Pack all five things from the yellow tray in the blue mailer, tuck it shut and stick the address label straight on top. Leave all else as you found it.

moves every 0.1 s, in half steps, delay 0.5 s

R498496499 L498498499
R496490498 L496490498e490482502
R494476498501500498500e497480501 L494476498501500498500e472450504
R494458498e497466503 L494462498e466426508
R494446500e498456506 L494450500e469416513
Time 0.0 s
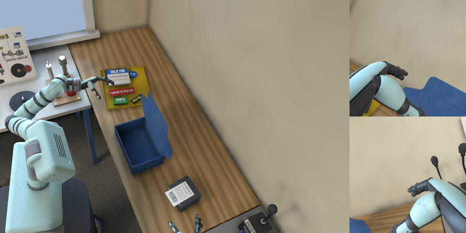C553 R542768332480527594597491523080t513490603i518589604m503590605e478785239 L454769480586522454451514414081t513510603i518411604m503411605e352807450

R496448500e497454507 L496448500e475420513
R498456499e495456507 L497454501e482430512
R500460500e495458507 L500460500e485436511
R500462500e495460507 L501460498e485440509
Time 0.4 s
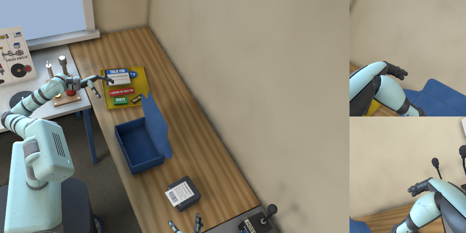C553 R542764332480527594597491523080t513490603i518589604m503590605e477783238 L454766480586521455451514414081t513510603i518411604m503411605e349802451

R501460498e495458507 L501460498e487436510
R501462498e495458507 L500462500e487434510
R500474500e493466506 L500472500e489442506
L500486500499500502500e491460505
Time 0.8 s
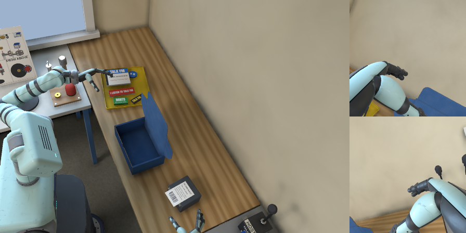C553 R541753332480527594597491523080t513490603i518589604m503590605e477773240 L453755480586521454451514414081t513510603i518411604m503411605e343784453

R500498500499500502500 Le495482502
hold
hold
hold
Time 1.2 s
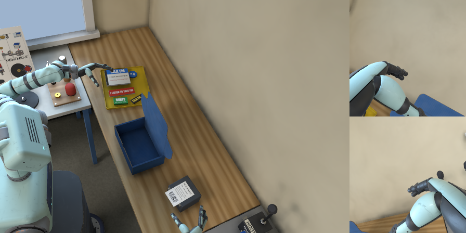C553 R542745332480527594597491523080t513490603i518589604m503590605e475763241 L454747480586521454451514414081t513510603i518411604m503411605e340770455

hold
B500506501
B499518505
B499531508
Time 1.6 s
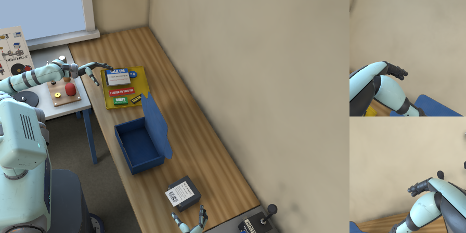C553 R542745332480527594597492523080t513490603i518589604m503590605e475761242 L454747480586522454451514414081t513510603i518411604m503411605e339765456

R493492517 B499543511
B498552513
B498557515
B498558515
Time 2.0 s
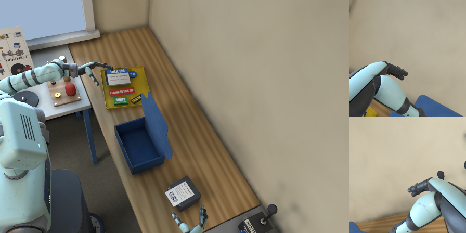C553 R542745333480527594597492523080t513490603i518589604m503590605e475761243 L453746481586522455451514414081t513510603i518411604m503411605e339765457

B498554513
B498547512
B499536509
B499522506
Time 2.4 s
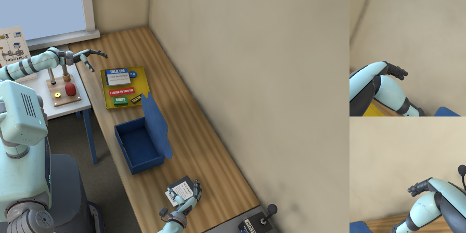C553 R537745360476528593596492527080t513490603i518589604m503590605e474761263 L443747504588522458454513412081t513510603i518411604m503411605e331765472

B499509502
hold
hold
hold
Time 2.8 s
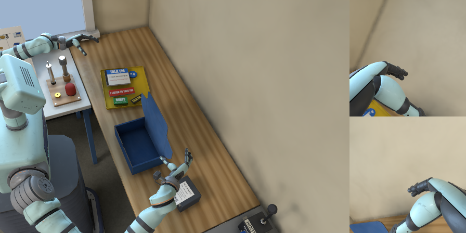C553 R530744388472528592595492531080t513490603i518589604m503590605e471761289 L431747528590521461458513410081t513510603i518411604m503411605e320765492

hold
hold
hold
hold
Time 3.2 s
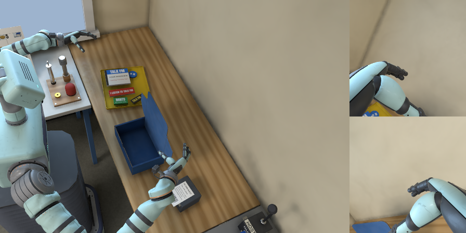C553 R530745390472527592595492531080t513490603i518589604m503590605e470761295 L429746530590522462458514410081t513510603i518411604m503411605e316764497

hold
hold
R497494501502500501500
R492486508509498504500e502500501
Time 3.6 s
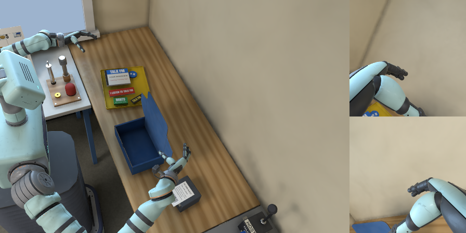C553 R529745391472528592595492531080t513490603i518589604m503590605e470761295 L429747531590522462459513410081t513510603i518411604m503411605e317765497

R486474512516496509500e502498501
R483464515522496514500e503496503
R484454517531494519500e505496504
R484448517539494527500e507496505
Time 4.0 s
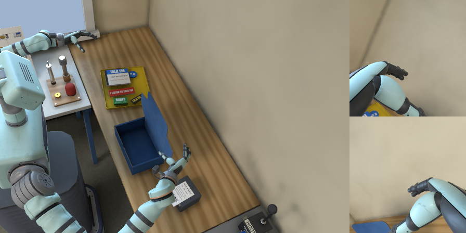C553 R530745391472527592595492531080t513490603i518589604m503590605e470761295 L429747530590522462459514410081t513510603i518411604m503411605e317765497

R489444517543496533500e507498505
R495442513547498539500e506496507
R503444508547500548500e506496507
R514454504546504556500e508494508
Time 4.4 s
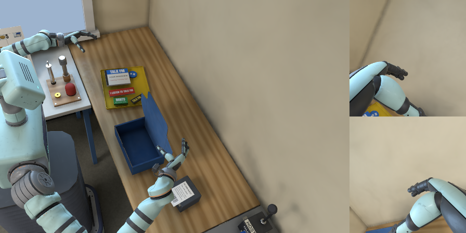C553 R527738394468511594594495533080t513490603i518589604m503590605e471760295 L429747531590522462459514410081t513510603i518411604m503411605e317765497

R525470502545506564500e510494508
R534488501540508571500
R540510503531510576500
R538532507525510582500e510488508
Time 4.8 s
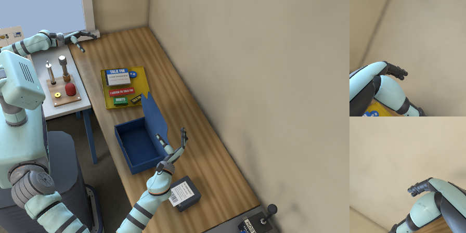C553 R526725398468471590593509536080t513490603i518589604m503590605e472759297 L429747531590522462459514410081t513510603i518411604m503411605e317765497

R530556510517510585500e510492508
R520576515509508584500e510490508
R506590518501508582500e510488508
R489594517493506579500e508486508
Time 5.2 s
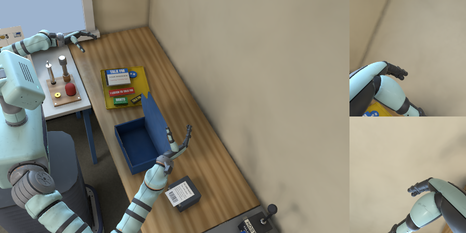C553 R533720398497435576581542540080t513490603i518589604m503590605e474758298 L429747531590522462459514410081t513510603i518411604m503411605e317765497

R472596515488502575500e508488508
R460590514486498570500e508486506
R452580511483496562500e508486506
R449568507482496553500e507486505
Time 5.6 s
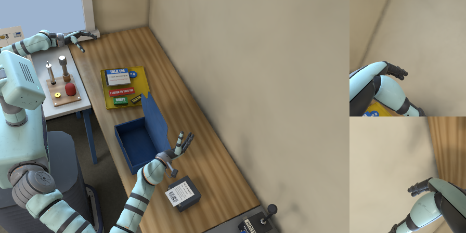C553 R541735401544440567544579542080t513490603i518589604m503590605e476756300 L429747531590522462459514410081t513510603i518411604m503411605e317765497

R453554504484496543500e507488505
R459540500488494534500e505492504
R466528499490496524500e503494503
R479514498494498515500e503496503
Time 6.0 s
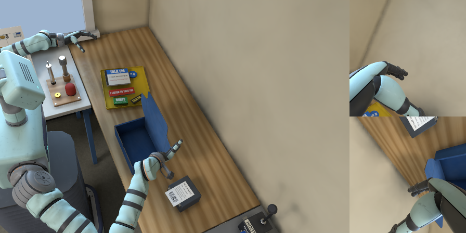C553 R536758404568478570495594534080t513490603i518589604m503590605e477755301 L429747531590522462459514410081t513510603i518411604m503411605e317765497

R490504498
R496498498499498502500
hold
hold
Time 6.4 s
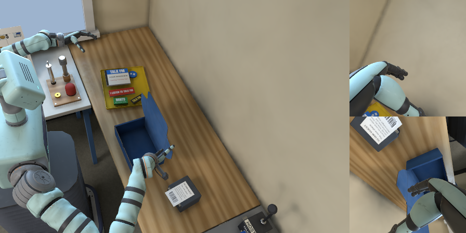C553 R526771405568507573466591523080t513490603i518589604m503590605e479753302 L429747531590522462459514410081t513510603i518411604m503411605e317765497

hold
hold
R499494497
R497494497
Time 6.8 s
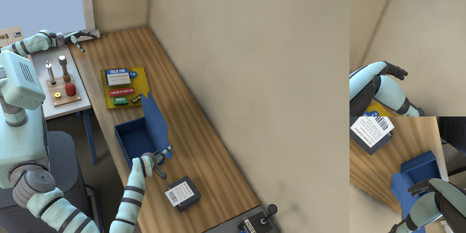C553 R524772405567512573461590521080t513490603i518589604m503590605e479752302 L429747531590522462459514410081t513510603i518411604m503411605e317765497

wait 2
R498496499
R503498499500504504500
R515502495499512519500e507506514
R532510496500526543500e517514533
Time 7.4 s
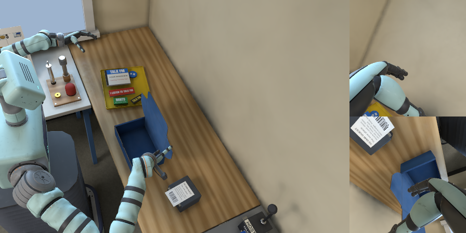C553 R524772405567512573461590521080t513490603i518589604m503590605e479752302 L429747531590522462459514410081t513510603i518411604m503411605e317765497

R540516497498540568500e528516553
R530516501496544589500e534518570
R509510510496542600500e532518580
R488498519496532600500e528512585
R476488522496520589500e523508581
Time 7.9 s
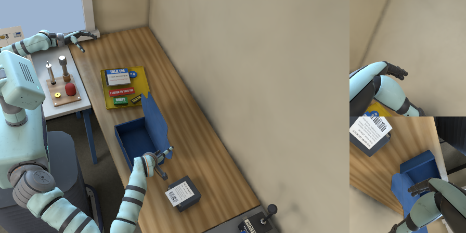C553 R526772405569517570456587522080t513490603i518589604m503590605e480753303 L429747531590522462459514410081t513510603i518411604m503411605e317765497

R473484519495510569500e516506567
R478486512497504544500e510502545
R490490504499502519500e504500521
R496494498
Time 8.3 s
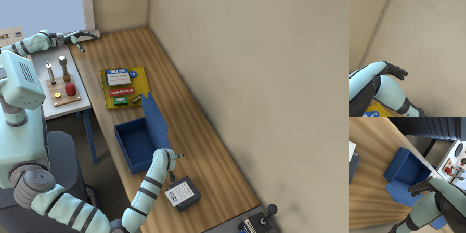C553 R532778405562562548421547540080t513490603i518589604m503590605e486757318 L429747531590522462459514410081t513510603i518411604m503411605e317765497

R497498497500500500500
R499498497
hold
L504510502505502504500
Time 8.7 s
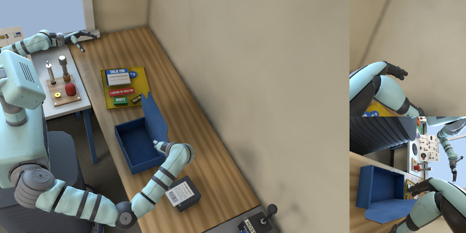C553 R525777409524588541412502548080t513490603i518589604m503590605e490758332 L429747531590522462459514410081t513510603i518411604m503411605e317765497

L510528508511506511500
L518546514515510515500
L525562517520512519500
L527568518525512523500
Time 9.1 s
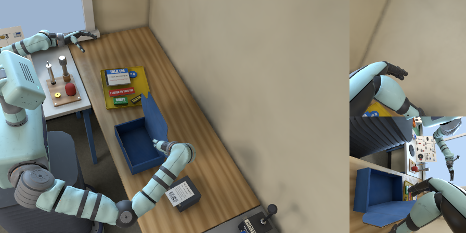C553 R525776409523588541412500548080t513490603i518589604m503590605e490758333 L429747531590522462459514410081t513510603i518411604m503411605e317765497

L528566516525514523500
L528562510525516523500
L526560504523520523500
L524558504524520521500
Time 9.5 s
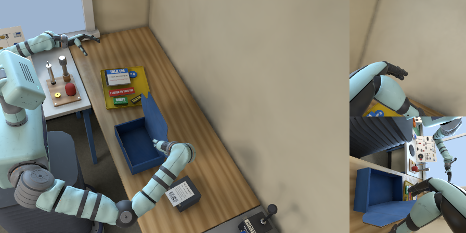C553 R525776409523588541412500548080t513490603i518589604m503590605e490758333 L432755533585533459452518414081t513510603i518411604m503411605e319766500

L525554502524520521500
L524552499522522520500
L523550497523524518500
L523546497524524516500
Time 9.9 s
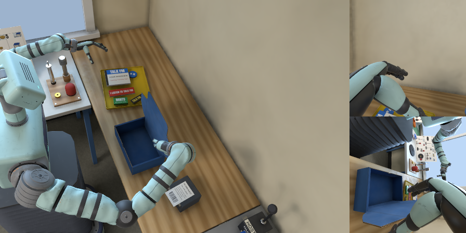C553 R525776409523588541412500548080t513490603i518589604m503590605e490758333 L439772536572555458439524425081t513510603i518411604m503411605e326768506

L521544496522524515500
L519542495522524515500
L518538494522526515500
L518536494522526515500
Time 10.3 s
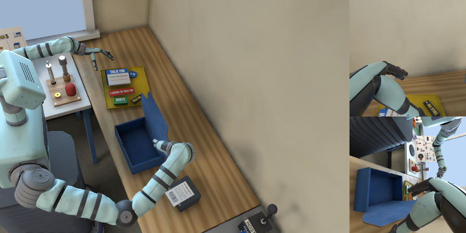C553 R525776409523588541412500548080t513490603i518589604m503590605e490758333 L444786537556572458423525441081t513510603i518411604m503411605e334769512

L518536494521526513500
L515534495521528513500
L513530495521528513500
L512528496521528511500
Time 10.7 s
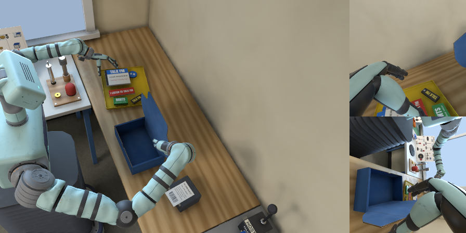C553 R525776409523588541412500548080t513490603i518589604m503590605e490758333 L449797537539584462411524462081t513510603i518411604m503411605e342770517

L512526498520530510500
L510524498520530510500
L510522498520530510500
L509518499518530509500
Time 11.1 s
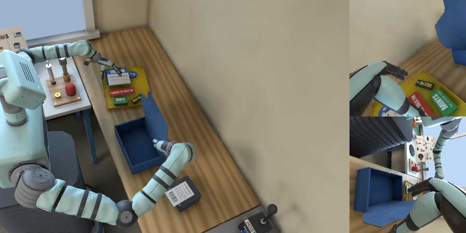C553 R525776409523588541412500548080t513490603i518589604m503590605e490758333 L452806536522593469403518485081t513510603i518411604m503411605e351770521

L506518500518530509500
L506516502518530509500
L505514504518530509500
L505512504518530509500
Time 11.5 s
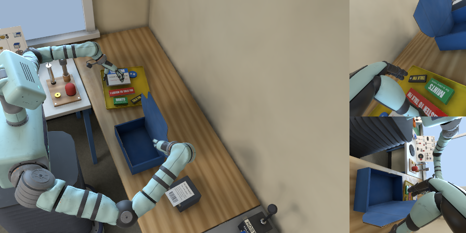C553 R525776409523588541412500548080t513490603i518589604m503590605e490758333 L454813536508598480401510511081t513510603i518411604m503411605e359771524

L507510505516532509500
L506508507516532509500
L503506508516532509500
L502504510516532509500
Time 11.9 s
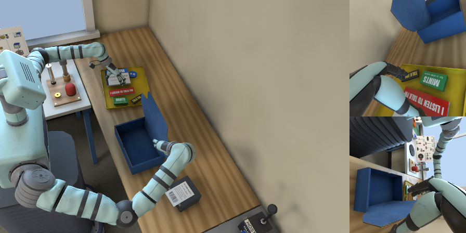C553 R525776409523588541412500548080t513490603i518589604m503590605e490758333 L456818538497600493406500534081t513510603i518411604m503411605e367771526

L502504512516532509500m500501500
L501502513516532509500t500497501i500502501
L501498513514532508500t500489503i500507502m500504501
L501496513513532510500t500495501i500504501m500505500
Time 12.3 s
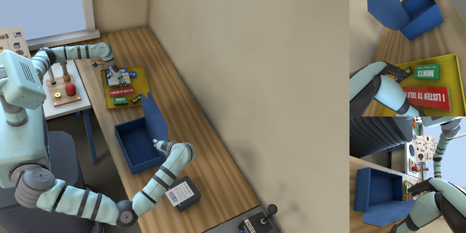C553 R525776409523588541412500548080t513490603i518589604m503590605e490758332 L457821540490599507418488556081t513510603i518411604m503410605e375771527

L500496515512534512500t500495500i500505500m500505500
L499494517513534510500t500493499i500508499m500509499
L499492519513532510500t500494500i500507500m500503500
L499490519511532511500t500491501i500506501m500504500
